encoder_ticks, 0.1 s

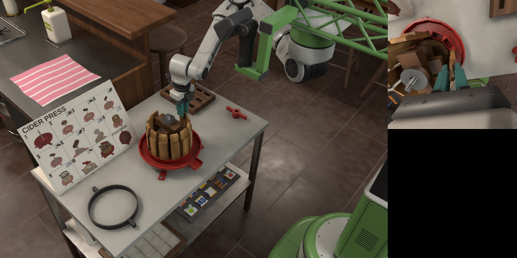R joints 22 105 -115 128 86 -62 -77, 715 196 194, 1 -1 -100, 0 -100 1, 17. Torso joints 438. Base. Camera -80 1005 1172, 49 -54 -69, -74 -67 0
2303,3238,740,3502,3031,1344,1176,17,438,0,0,2048

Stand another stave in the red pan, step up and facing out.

2319,3262,774,3509,3071,1331,1156,17,438,0,0,2048
